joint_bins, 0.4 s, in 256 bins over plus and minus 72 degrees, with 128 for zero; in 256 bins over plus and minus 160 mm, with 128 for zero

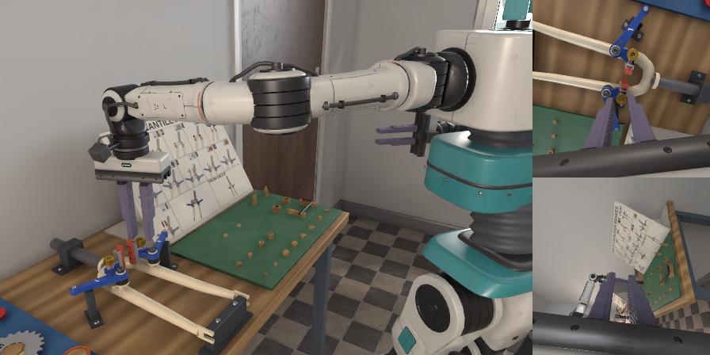R joints 32 44 -60 111 140 -27 -2, 390 51 198, 11 99 0, 0 0 -100, 22. L joints 91 108 -98 69 92 -83 113, 194 744 112, 0 0 -100, 47 88 0, 24. Torso joints 385. Base. Camera -550 754 513, 87 -32 -37, -34 -94 1

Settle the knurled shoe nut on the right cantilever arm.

128 128 128 128 128 128 128 44 127 127 125 127 130 131 143 47 128 128 128 128
